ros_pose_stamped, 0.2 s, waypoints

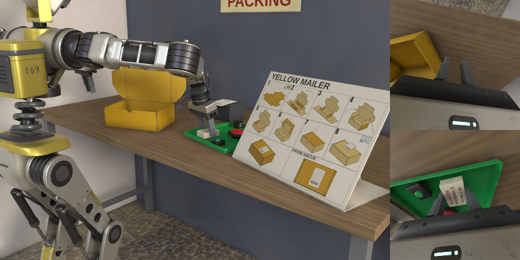R 381 -426 32, 24 -10 -97, 38 92 0, 44. L 358 138 139, 20 -6 -98, 27 96 0, 26. Base. Camera -771 -1086 438, 81 51 -29, 53 -85 -1
right_pose: {position: {x: 0.3808, y: -0.4259, z: 0.0320}, orientation: {x: 0.195, y: 0.972, z: -0.026, w: 0.127}}
right_gripper: {position: 0.0442}
left_pose: {position: {x: 0.3582, y: 0.1383, z: 0.1387}, orientation: {x: 0.134, y: 0.986, z: -0.015, w: 0.103}}
left_gripper: {position: 0.0265}
base: {forward: 0.0000, left: 0.0000, turn_left: 0.000}

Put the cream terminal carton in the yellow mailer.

right_pose: {position: {x: 0.3783, y: -0.4077, z: 0.0894}, orientation: {x: 0.200, y: 0.971, z: -0.027, w: 0.127}}
right_gripper: {position: 0.0425}
left_pose: {position: {x: 0.3584, y: 0.1386, z: 0.1388}, orientation: {x: 0.130, y: 0.986, z: -0.015, w: 0.107}}
